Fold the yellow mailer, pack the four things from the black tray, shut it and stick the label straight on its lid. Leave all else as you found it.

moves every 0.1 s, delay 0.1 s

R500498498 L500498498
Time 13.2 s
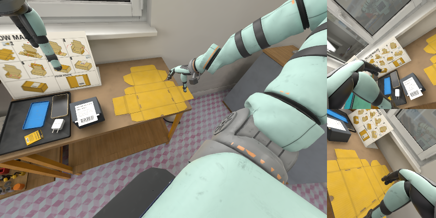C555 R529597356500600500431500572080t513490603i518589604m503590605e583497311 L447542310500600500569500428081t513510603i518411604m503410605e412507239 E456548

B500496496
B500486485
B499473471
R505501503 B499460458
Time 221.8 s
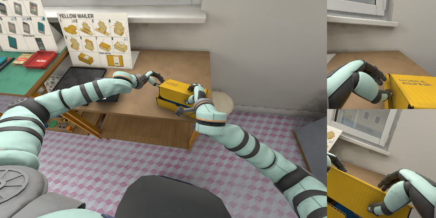C558 R521604330467581549538464585041t513513605i518566606m503566605e586605253 L492614357575566497496500400021t514477604i518443605m504444605e397574295 E514545

Rt498506499 Lt487508500
Lt486508500
Rm500498500
R503501504498500501500
R505502506497500501500
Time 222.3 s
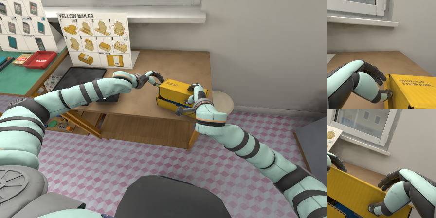C558 R521604330467581549538464585040t513513604i518566606m503566605e586605253 L492613357575566497496500400021t513477605i518443605m504444605e397574295 E514545

R504504504500500500500 Lt486509499
R501506501504500498500m500497500
R500508498507500496500
R499509497508500496500
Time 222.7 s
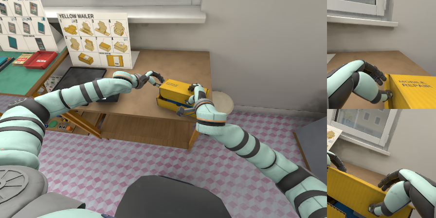C558 R521606331468580551537461584041t512513604i518566606m504566605e587605253 L492613357575566497496500400022t513478605i518443605m504444605e397574295 E514545

R500506499506500498500
hold
R501501501t499506499m500496499
hold
R501501501500500499500
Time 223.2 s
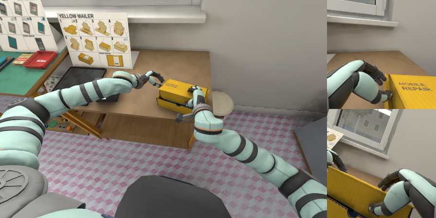C558 R521607330470577556536454581040t512513604i518566606m503567606e588606250 L492613357575566497496500400022t513478605i518443605m504444605e397574295 E514545

R501503499504499498500t500506500m500495499
R501505497508498496500e509498497
R500506494510499495500t499505500e508500495
R498505493509500496500m500495499 L500504499t486507499
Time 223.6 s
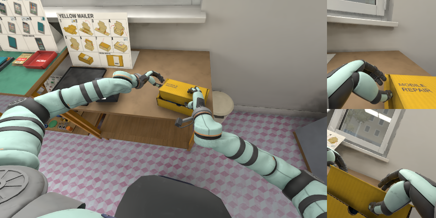C558 R521608329472573562532446578038t514515604i518566606m504567605e590605249 L492613357575566497496500400022t513478605i518443605m504444605e397573295 E514545

R496502495501500500500t498503500 L496499500
R496499497493500503500t498502500m500494499 L492493501502500502500
R495497497489500504500 L489488501506498505500t488504498
R494497496488500505500t499502500 L488484500511496508500t505497500
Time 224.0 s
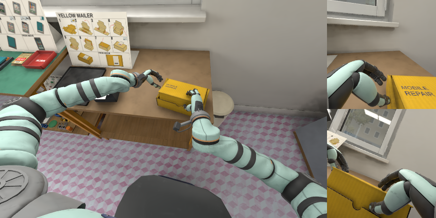C559 R519609327471574561533448579038t512516605i518566606m503567605e588607247 L489611357573568498496501400028t501484604i518443605m504444605e395572293 E514545

R495500493490500505500t500498500 L488483499513494510500t511494501
R496503491492500504500t501497500 L488483498514493511500t511494501
R498506493495500502500t501496500e499501499 L485485495514494511500t507496500e493501492
R499510496 L479488491514494511500e488498488
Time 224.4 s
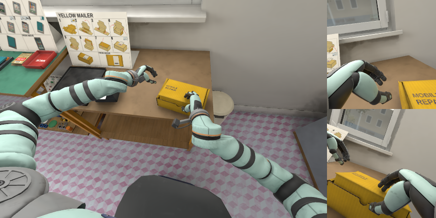C559 R517610324466580550536462585038t512515605i518566606m504565605e585609247 L483605357561577519503521402023t510479605i518443605m504444605e393573290 E514545

R499511497 L468493484514494511500e481497479
R500510498 L459497478514494511500e474494471
R500508498m500497500 L455498474513494511500
R500507498m500498500 L454499474513494511500
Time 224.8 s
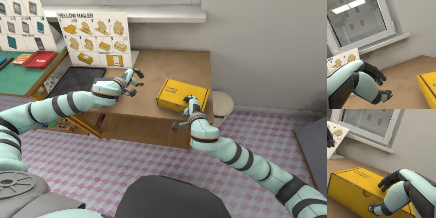C559 R517614323467580550535462585039t512513605i518566606m504564605e586609246 L467602351545579540507542410022t513478604i518443605m504444605e384570281 E514545

R501504499 L455500474514494510500
Rm499499500 L455500474514494510500e480482465
R501500500 L455501475513494511500e483477469
R501497500 L455501475513493511500e486477471
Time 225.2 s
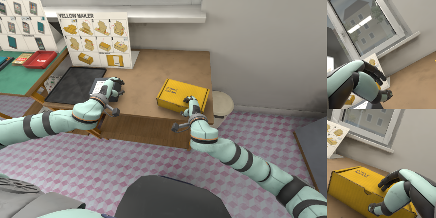C558 R517615323467580550535462585039t512513605i518566606m504565605e586609245 L446602340529575560506561421022t513478604i518443605m504444605e373563265 E514545

R501497500 L454500475513493511500
Rm499499500 L454500474513494511500
R501498499m500501501 L455500473514494511500
L458500475513494511500e494499467
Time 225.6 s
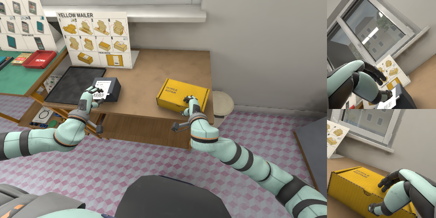C559 R517615323466580549535462586039t512513605i518566606m503563605e586609245 L426601329512564576501576435022t513478604i518443605m504444605e368550252 E514545

Rm500502500 L473500485508495507500e495507473
L489500494
Rm500501500
hold
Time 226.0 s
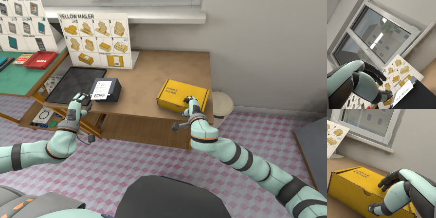C558 R517615324467580549536462585040t512513605i518566606m503565605e586609246 L416602325503557582498582443022t513478604i518443605m504444605e366550243 E514545

hold
hold
R500498498 L500498498
R501497498 L500498498
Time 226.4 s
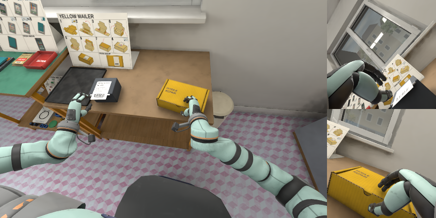C558 R517615323467580549536462585040t512513605i518566606m503566606e586609246 L416602325503557582498582443022t513478604i518443605m504444605e366550243 E514545

R501498498
hold
hold
hold
R503485498499493497500 L501515505t500502500i500498500m500498500
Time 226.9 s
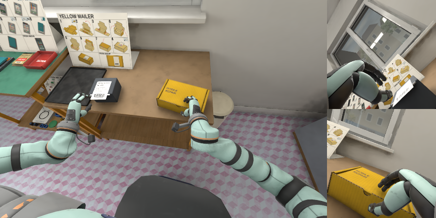C558 R517615323466580549536462585040t512513605i518566606m503566606e586609245 L416602325502557582498582443022t513478604i518443605m504444605e366550243 E514545

R507473498498486493500 L502530511
R510473500498483492500e531472520 L503525515m500498500
R511477501498483492500e533467519 L503513517
R513483503498483492500e532465514 L502505518
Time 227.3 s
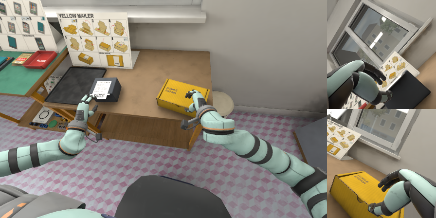C559 R520606322466585540514462591040t512513605i518566606m503566606e594601250 L417612330502557582498582443025t512480604i518441605m504442605e368562243 E514545

R512488503498484493500e528466510 L501500516
R508493501499490496500 L500499508
hold
L500498499
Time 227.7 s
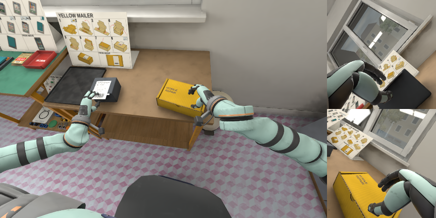C559 R524602323467588532493464593040t512513605i518566606m503566606e605589255 L417613336502557582498582443026t512480604i518441605m504442605e368565246 E514545

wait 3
L501498499
R500499500 L501498500
hold
R501499499 L501498499
